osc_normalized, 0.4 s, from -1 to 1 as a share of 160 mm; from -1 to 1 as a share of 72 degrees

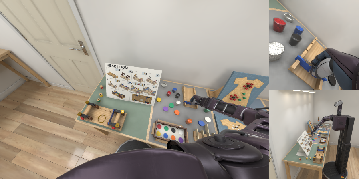R 384 -520 33, 0 0 -100, 92 -38 0, 0, tips 12 33 104, 20 45 105, 5 45 105, -8 34 53, -18 32 48. Base. Head -8 55. Camera 121 -14 699, 57 -8 -82, -14 -99 0

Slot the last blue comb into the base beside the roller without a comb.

[-0.001, 0.001, 0.126, 0.000, 0.000, 0.000, 1.00, 0.001, -0.004, 0.007, -0.004, -0.008, -0.004, 0.000, 0.000, 0.000, 0.001, 0.000, -0.018, -0.003, 0.005, -0.016, 0.000, 0.000, 0.000, 0.000, 0.000]
